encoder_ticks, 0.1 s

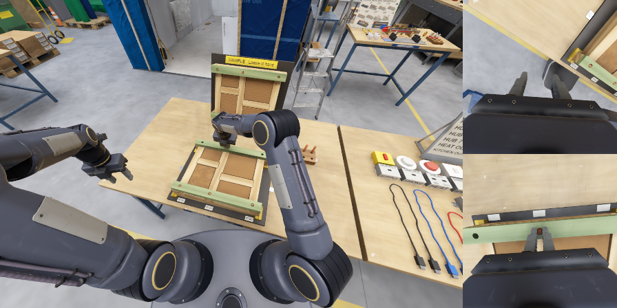R joints -29 66 -7 66 -28 49 58, 608 25 113, 24 -7 -97, -26 -97 0, 11. L joints -6 8 -40 108 -14 55 -14, 341 422 232, 0 0 -100, 20 -98 0, 51. Torso joints 587. Base. Head 0 53. Camera 48 2 773, 61 0 -80, 0 -100 0
1721,2803,1967,2795,1726,2603,2703,11,1976,2141,1597,3280,1888,2676,1889,51,587,0,0,2048,2048,2647

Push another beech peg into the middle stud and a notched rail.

1721,2802,1968,2796,1725,2602,2700,6,1976,2141,1597,3280,1888,2676,1890,51,587,0,0,2048,2048,2647
